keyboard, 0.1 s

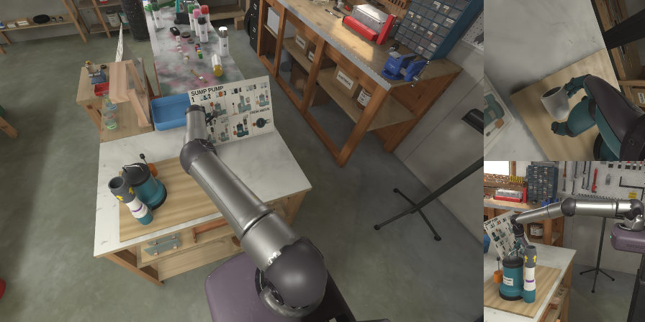R -183 831 676, -38 89 25, 62 45 -64, 60, tips 15 9 125, 24 84 125, 6 84 125, -10 40 66, -22 39 59. Base. Camera 1765, 0 80 61, 100 0 0

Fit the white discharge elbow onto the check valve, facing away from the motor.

-
